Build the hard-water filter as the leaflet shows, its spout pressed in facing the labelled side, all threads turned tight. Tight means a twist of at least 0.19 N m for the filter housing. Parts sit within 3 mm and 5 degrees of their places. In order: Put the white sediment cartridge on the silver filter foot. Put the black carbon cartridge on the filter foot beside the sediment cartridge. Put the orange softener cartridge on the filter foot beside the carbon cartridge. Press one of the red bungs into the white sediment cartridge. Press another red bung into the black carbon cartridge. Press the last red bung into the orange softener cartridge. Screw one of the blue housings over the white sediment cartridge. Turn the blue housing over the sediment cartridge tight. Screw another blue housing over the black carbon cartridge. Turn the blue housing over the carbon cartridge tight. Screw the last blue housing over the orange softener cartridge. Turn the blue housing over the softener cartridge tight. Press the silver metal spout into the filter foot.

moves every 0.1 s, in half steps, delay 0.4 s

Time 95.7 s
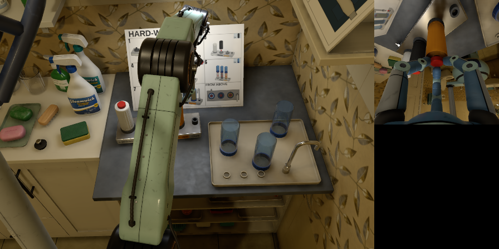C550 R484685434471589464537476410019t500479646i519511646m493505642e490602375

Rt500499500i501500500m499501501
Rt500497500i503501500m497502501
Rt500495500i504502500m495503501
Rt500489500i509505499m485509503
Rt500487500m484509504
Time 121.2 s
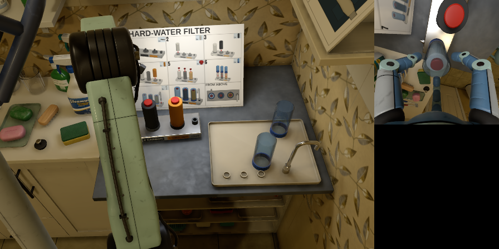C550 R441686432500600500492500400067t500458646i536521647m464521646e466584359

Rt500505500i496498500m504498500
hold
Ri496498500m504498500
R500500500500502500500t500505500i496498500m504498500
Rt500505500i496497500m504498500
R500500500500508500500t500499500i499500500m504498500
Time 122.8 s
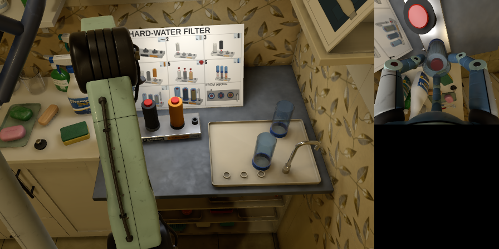C550 R441687432500600500424500435053t500466646i530517646m470518646e466584359

R500500500500608500500
R500500500500610500500
R500500500500608500500
R500500500501610502500
R500500500501610502500
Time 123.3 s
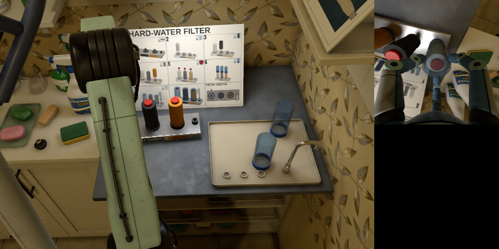C550 R441687432500600500410500543053t500466646i530517646m470518646e466585359

R500500500500608500500
R500500500500610500500
R500500500500608500500
R500500500500610500500
R500500500500608500500
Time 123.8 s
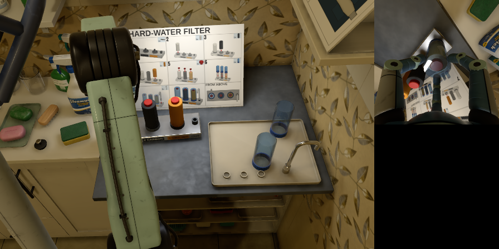C550 R441687432500600500481500598053t500466646i530517646m470518646e466585359

R500500500502608499500
R500500500502610499500
R500500500500610500500
R500500500500610500500
R500500500500610500500
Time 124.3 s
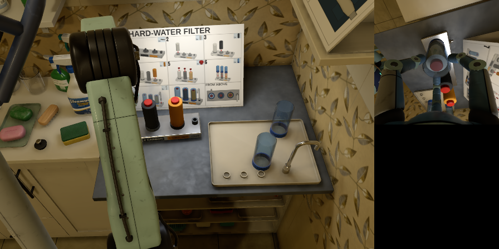C550 R441687432500600500575500566053t500466646i530517646m470518646e466585359

R500500500502610499500
R500500500502610499500i472486488m526484488
R500500500500600500500
R500500500500562500500
R500500500500524500500
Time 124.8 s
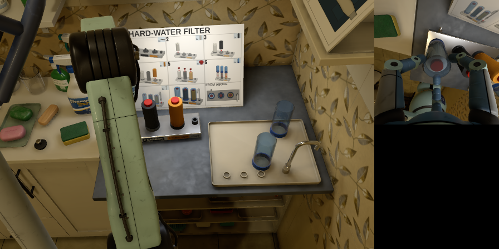C550 R441687432500600499595500469053t500466646i530517646m470518646e466585359

hold
hold
Rt500516495i479489492m520488492
Rt500505499i493496498m507496498
R500498500500498500500t500499500i501500500m499500500
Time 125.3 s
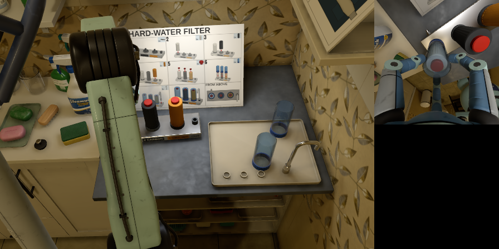C550 R441687432500600500552500415053t500466646i530517646m470518646e466585359

R500500500500490500500t500497500i503501500m497501500
R500500500500454500500t500495500i504502500m496502500
R500500500500414500500
R500500500500394500500
R502500499500392500500m499501500
R500500500500390500500t500499500i501501500m499501500
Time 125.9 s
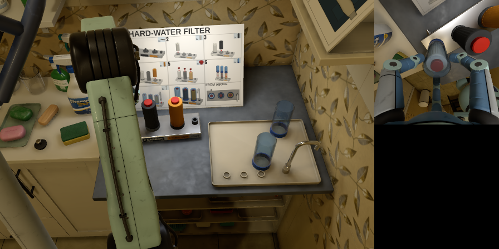C550 R441687432500600500559500419059t500463646i532519646m467518646e466585359

R500500500500390500500t500499500
R500500500500390500500
R500500500500392500500t500499500
R500500500500392500500
R500500500500392500500
